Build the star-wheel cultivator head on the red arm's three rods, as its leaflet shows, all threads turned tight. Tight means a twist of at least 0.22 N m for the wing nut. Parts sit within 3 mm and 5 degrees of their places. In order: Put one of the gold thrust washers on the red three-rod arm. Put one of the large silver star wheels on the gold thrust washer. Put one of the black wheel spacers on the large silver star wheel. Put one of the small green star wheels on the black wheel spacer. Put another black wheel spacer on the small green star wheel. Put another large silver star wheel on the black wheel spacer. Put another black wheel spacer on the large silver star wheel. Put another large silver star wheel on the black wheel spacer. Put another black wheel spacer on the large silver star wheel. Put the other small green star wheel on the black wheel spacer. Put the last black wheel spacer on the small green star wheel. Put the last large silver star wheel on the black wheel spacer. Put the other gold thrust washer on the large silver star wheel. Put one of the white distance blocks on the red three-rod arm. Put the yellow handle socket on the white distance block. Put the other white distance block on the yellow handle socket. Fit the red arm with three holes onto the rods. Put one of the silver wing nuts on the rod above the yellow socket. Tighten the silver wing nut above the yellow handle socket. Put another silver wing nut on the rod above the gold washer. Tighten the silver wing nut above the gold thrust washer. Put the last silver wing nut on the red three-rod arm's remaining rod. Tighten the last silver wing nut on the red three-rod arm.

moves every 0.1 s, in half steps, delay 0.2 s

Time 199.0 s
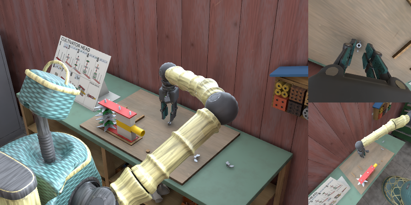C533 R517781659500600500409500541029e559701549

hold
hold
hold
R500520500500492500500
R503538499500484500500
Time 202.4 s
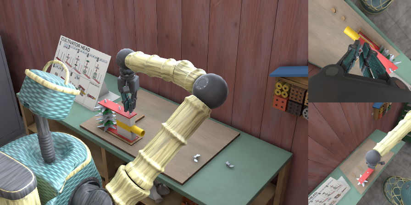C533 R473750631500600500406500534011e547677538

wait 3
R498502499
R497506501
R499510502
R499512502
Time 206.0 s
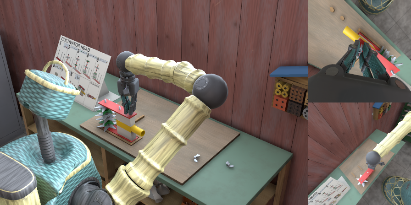C533 R473753631500600500406500534011e547678538

R500506500
hold
hold
R500496500500546500510
R500488500501592498500e461450479
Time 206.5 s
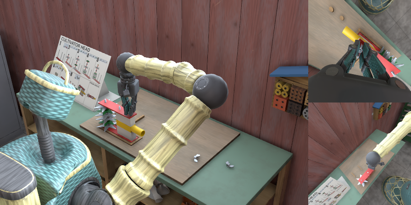C533 R473754631500600500406500534011e548678539

R498488499499610497500e450442478
R498496499498612499500e445440480
R502500501500612500500
R500498500501610498491
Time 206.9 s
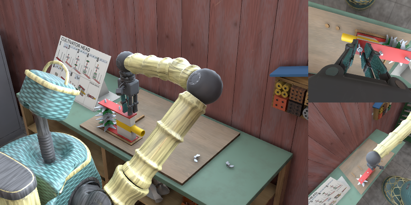C533 R473752631500600500446500584021e538666534

R500498500499610497500e429442480
R497498501499612497500
R500500500500612500500
R500498500501610498500e416450483
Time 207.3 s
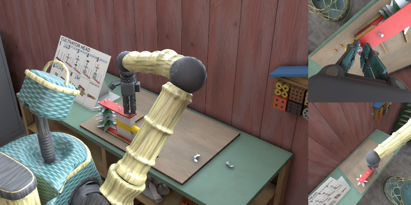C533 R473752631500600500527500596013e522653530

R500498500501610498500
R500500500501610498500
R500500500498610499500
R500500500498612499500
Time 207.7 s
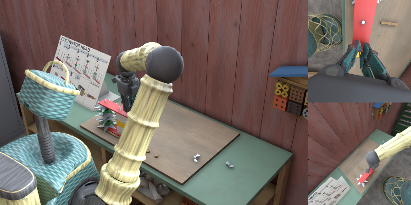C533 R473752631500600500590500544013e502643527

R501500503501612498500e388472497
R500498500501610498500
R500500500498610499500
R500500500498610499500
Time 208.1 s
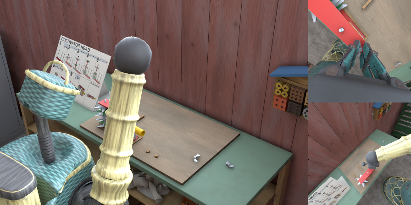C533 R473752631500600500593500462013e478637526

R500500500499606497500e408496508
R500500500499602497500e457498504
R502500501500600500500e490500502
R502500501500600500500e501500498
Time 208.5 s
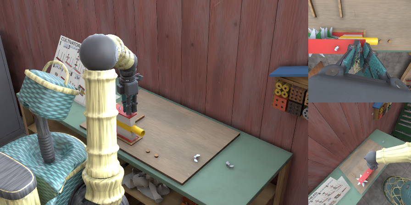C533 R473752631500600500536500407013e459635528

R500500500501600498500e501500498
R499500502501600498500e500500500
R500500500500582500532e502500501
R500500500500542500500
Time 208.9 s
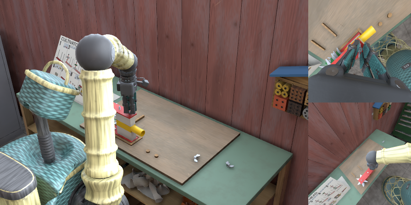C533 R473752631500600500462500407013e459635528

hold
hold
hold
hold
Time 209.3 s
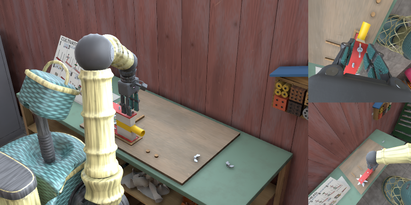C533 R473752631500600500438500422045e459635528

R500500500500480500500
R498500499500436500500e575502495
R500500500499402502500
R503500499499390502500
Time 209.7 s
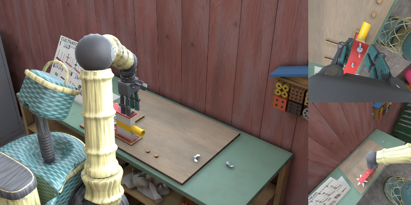C533 R473752631501600500448501414045e466635527

R500500500500388500500e619520497
R496500500500388500500
R500500500499390502500
R500500500499390502500e612538507
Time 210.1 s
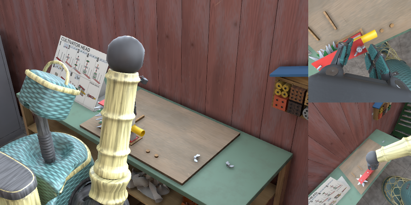C533 R473752631501600500528500404045e491639526

R499500502501390503500
R500500500501390503500e600548512
R500500500500390500500e592552515
R498500499500390500500
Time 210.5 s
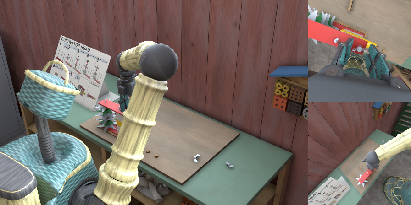C533 R473752631500600500590500457045e514648528

R497500501499390502500e581558518
R500500500499390502500
R500502500500390500500e570560521
R497500501500390500500
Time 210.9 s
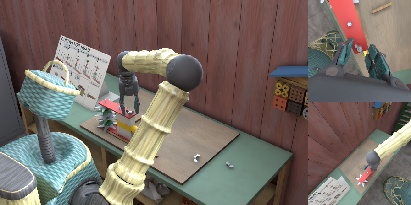C533 R473752631500600500592500538045e532661532

R499500502499390502500
R500500500499390502500e554562522
R500502500500388500500
R500502500500388500500e542558522
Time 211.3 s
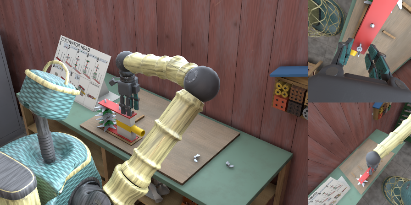C533 R473752631500600500533500594045e544674537

R497500501499390502500
R498500499499390502500e536558521
R498500499499390502500
R500500500500390500500e526554523
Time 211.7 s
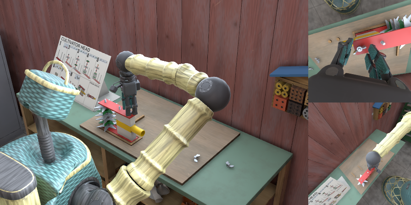C533 R473752631500600500452500588045e553686542

R499500502502390501500
R500502500499392502500e523552521
R500500500500394500496
R497500501500394500500e516550522
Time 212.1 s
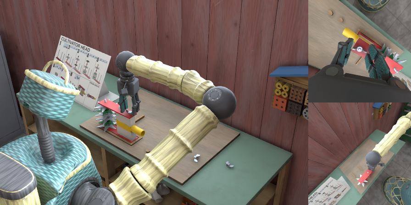C533 R473752631500600500403500523045e558698546

R498500499500408500500
R500502500500448500500
hold
hold
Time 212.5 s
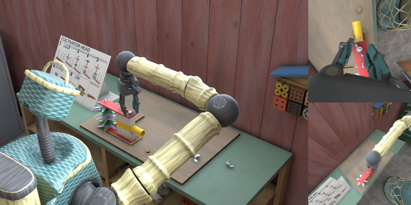C533 R473753631500600500411500454041e561705549

hold
R500500500500504500472
R500498500500512500500
R498498499500548500500e495482493
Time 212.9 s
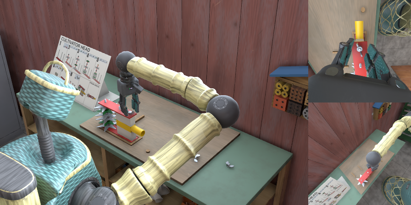C533 R473753631500600500412500453041e561705549

R500500500500586500500
R500500500500604500500e484456483
R498500499498608499500
R500500500500588500500e483460484
